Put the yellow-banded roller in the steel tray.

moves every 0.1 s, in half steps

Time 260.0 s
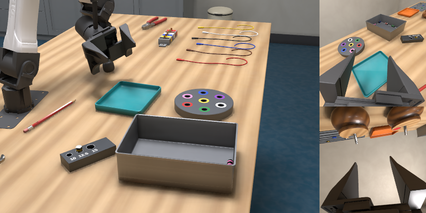C527 R444576301590544504495501600075 L478575473557531424418520447075

hold
L501500493505502497500
L504502482514508493500
L507502465526514485500
L507504447536520477500
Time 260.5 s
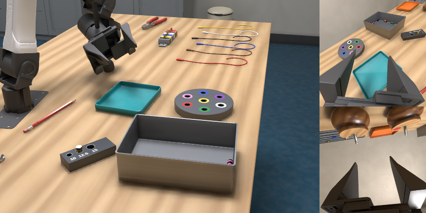C527 R444576301590544504495501600075 L479576469555536424417531455075

L506504432545526473500
L504504424550532470500
L501504419553534467500
L498506416552536465500
L492508414549538464500
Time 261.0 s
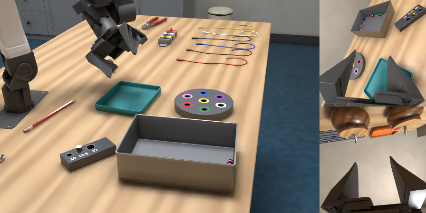C527 R444576301590544504495501600075 L479577450546553428423563497075

L485510413549540464500
L478510417549540464500
L475508421549540464500
L475508423547542465500
L472510427545542466500
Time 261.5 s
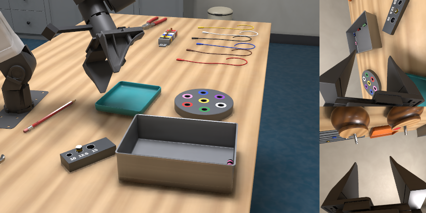C527 R444576301590544504495501600075 L474579433540566436448574543075

L468514433545544466500
L466514437546546463500
L465514444545546464500
L467512447544548462500
L468514454544550462500
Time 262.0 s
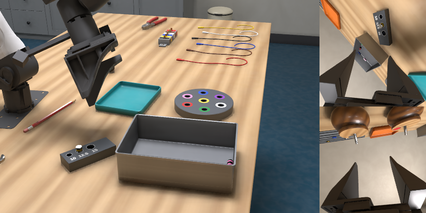C527 R444576301590544504495501600075 L465583417538577448496557582075

L470514459544550462490
L473516464542550463500
L477518471541550466485
L481518476541548466500
L486516480537544468490
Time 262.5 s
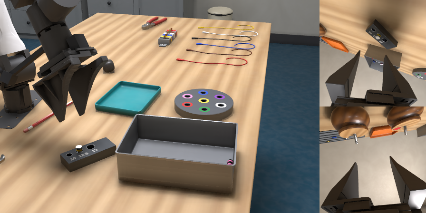C527 R444576301590544504495501600075 L459587410541582459542522588046

L492514484531538473500
L496512488527532478500
L500510491519524484500
L502510495512516489500
L503508496
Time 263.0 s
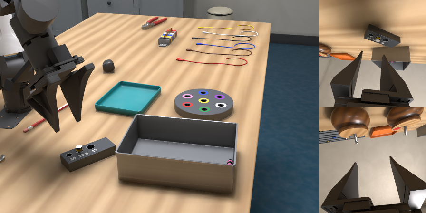C527 R444576301590544504495501600075 L458590408544582464561501579046

hold
hold
hold
L511514499502500499494
L518528500503498501488
L520536499502498504500
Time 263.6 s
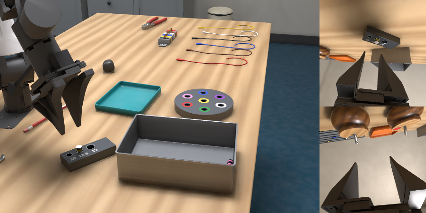C527 R444576301590544504495501600075 L459592408544583466561500579034

L517538498502496504495
L513536498
L508532498501498502500
L505526497
L504520498
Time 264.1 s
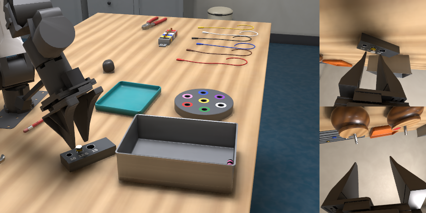C527 R444576301590544504495501600075 L462600408543584468559500581029

hold
L500506500500500500497
hold
L502502499500500500482
L501500497
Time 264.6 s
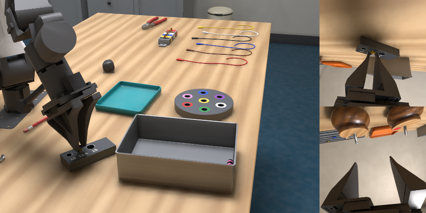C527 R444576301590544504495501600075 L462602408543584468559500581011

hold
hold
L502496499500500500496
L502488499
L502478499
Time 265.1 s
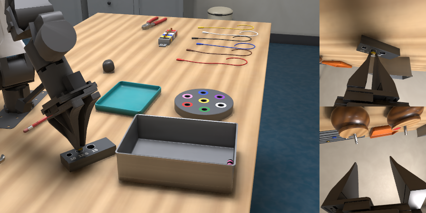C527 R444576301590544504495501600075 L462600408543584468559501581011

L500470500
L500464500
L500456500
L500460500
L500476500
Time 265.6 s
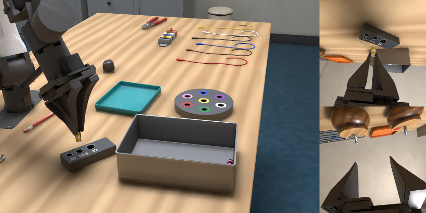C527 R444576301590544504495501600075 L462592408543584468559501581011

L498490501
hold
hold
L521478496500498500500
L544460494501496502500
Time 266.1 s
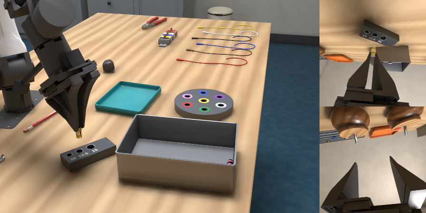C527 R444576301590544504495501600075 L464589407543584468559501581011

L572454488502496504500
L595462488503494505500
L614476485502494504500
L621492486502496504500
L626510488504496503500
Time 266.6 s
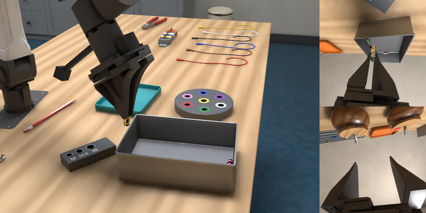C527 R444576301590544504495501600075 L488583404542586471555501584011

L622526490504496504500
L614548490503496505500
L596566490502496504500
L568574493
L542570494
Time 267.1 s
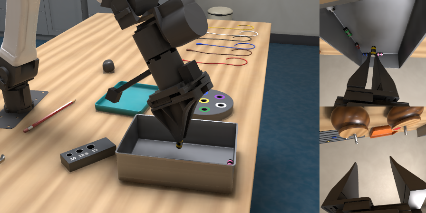C527 R444576301590544504495501600075 L509596402541588475551500586011

L521554496
L508538498
L504526498
L501520497
hold
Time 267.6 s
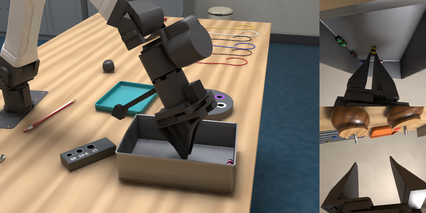C527 R444576301590544504495501600075 L511603402541587475552500586011

hold
hold
L499508498
L499510498500500500517
hold
hold
